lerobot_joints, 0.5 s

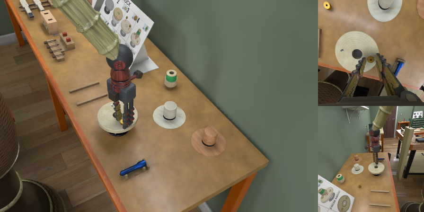R joints 29 25 34 86 -1 34 134, 541 -281 947, 0 -1 -100, 31 -95 1, 34. Torso joints 333. Camera 208 -961 1790, 41 57 -71, 84 -54 5
{"j1.pos": 28.7, "j2.pos": 25.0, "j3.pos": 34.2, "j4.pos": 86.3, "j5.pos": -0.6, "j6.pos": 33.7, "j7.pos": 133.8, "grip.pos": 26, "t1.pos": 332.7}

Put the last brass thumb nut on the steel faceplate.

{"j1.pos": 28.3, "j2.pos": 23.5, "j3.pos": 33.6, "j4.pos": 86.9, "j5.pos": -0.6, "j6.pos": 35.3, "j7.pos": 131.1, "grip.pos": 26, "t1.pos": 332.8}
